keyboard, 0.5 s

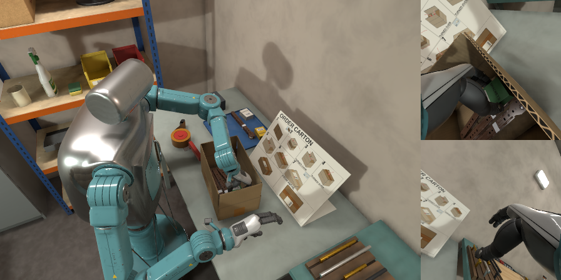R 169 785 409, 76 61 24, 59 -79 14, 70, tips 15 4 125, 21 89 125, 4 90 125. L 94 928 637, -25 96 -8, -93 -27 -26, 46, tips 15 -16 125, 21 -77 125, 4 -78 125. Base. Camera 1795, -1 70 72, 100 2 0

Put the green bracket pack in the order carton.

L> f31 x15
